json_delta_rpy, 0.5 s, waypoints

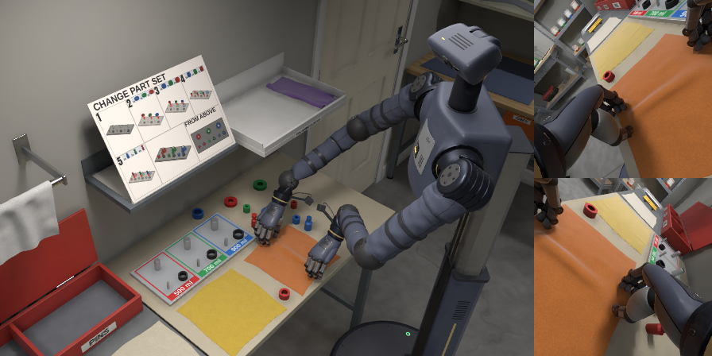R 525 -149 16, 1 2 -100, 55 83 2, 35, tips 15 23 124, 21 72 126, 4 72 126, -12 73 122, -27 74 109. L 367 -20 15, 2 1 -100, -71 -70 -2, 34, tips 15 -24 124, 21 -72 125, 4 -75 125, -13 -72 122, -28 -73 109. Base. Camera 536 1306 1431, 1 -79 -62, -100 -4 4

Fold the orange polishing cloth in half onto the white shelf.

{"right": {"position": {"x": -0.1, "y": -1.7, "z": 5.1}, "rotation": {"roll": -0.3, "pitch": 0.3, "yaw": 0.1}, "grip": 0.41, "thumb": {"thumb_x": -1.1, "thumb_y": -4.7, "thumb_z": 0.7}, "index": {"index_x": 0.1, "index_y": -0.7, "index_z": 0.0}, "middle": {"middle_x": 0.0, "middle_y": -0.3, "middle_z": -0.4}, "ring": {"ring_x": 0.0, "ring_y": 0.5, "ring_z": -0.1}, "little": {"little_x": 0.1, "little_y": 0.1, "little_z": 0.0}}, "left": {"position": {"x": -0.3, "y": -0.3, "z": 5.9}, "rotation": {"roll": -0.3, "pitch": 0.4, "yaw": 0.0}, "grip": 0.44, "thumb": {"thumb_x": 0.1, "thumb_y": 8.8, "thumb_z": 1.2}, "index": {"index_x": 0.0, "index_y": -0.1, "index_z": -0.5}, "middle": {"middle_x": 0.1, "middle_y": 2.5, "middle_z": -0.1}, "ring": {"ring_x": 0.1, "ring_y": -0.5, "ring_z": -0.1}, "little": {"little_x": 0.8, "little_y": -1.4, "little_z": 0.0}}, "base": {"forward": -0.1, "left": 0.0, "turn_left": 0.0}}
